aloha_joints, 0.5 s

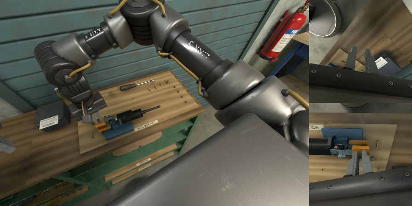R joints 106 -6 -108 92 -70 15 0, 472 33 133, 0 0 -100, -14 99 0, 9. L joints 121 41 -119 118 -72 17 97, 469 297 194, 0 0 -100, 91 40 0, 20. Torso joints 757. Base. Head -30 52. Camera 116 -37 596, 53 -31 -79, -50 -87 0
[2.114, 0.719, -2.083, 2.056, -1.261, 0.295, 1.694, 0.18, 1.850, -0.100, -1.887, 1.608, -1.214, 0.266, -0.001, 0.08, 0.757, 0.000, 0.000, 0.000, -0.523, 0.905]

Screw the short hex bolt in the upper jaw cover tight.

[2.116, 0.719, -2.082, 2.056, -1.262, 0.297, 1.695, 0.18, 1.845, -0.097, -1.877, 1.613, -1.224, 0.257, 1.203, 0.00, 0.756, 0.000, 0.000, 0.000, -0.522, 0.905]
